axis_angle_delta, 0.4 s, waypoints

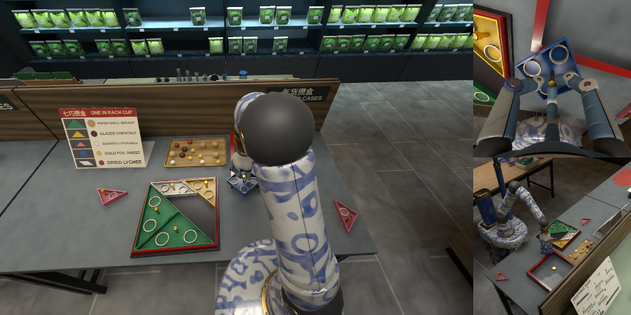R 460 95 122, 0 0 -100, -26 -96 0, 9, tips 0 -13 145, 11 6 145, -10 6 144. Base. Camera 18 147 750, 65 -3 -76, -5 -100 0

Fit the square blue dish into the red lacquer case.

position: -5.5 13.0 0.1; rotation: 0.23 -0.06 0.97 3.2; gripper: 0.0; thumb: 0.0 1.4 -0.8; index: -1.7 -1.1 -1.2; middle: 1.5 -0.9 -1.0
